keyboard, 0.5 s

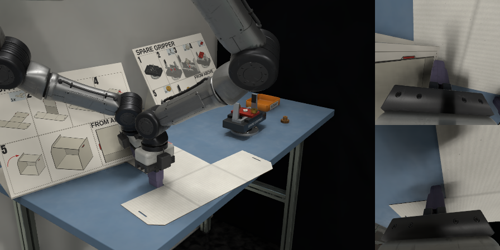R -86 572 995, 0 100 0, 74 0 68, 0. L -147 555 1145, 7 92 38, 59 27 -76, 0. Base. Camera 584, 0 38 93, 100 0 0

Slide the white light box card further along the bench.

R> d2 s3
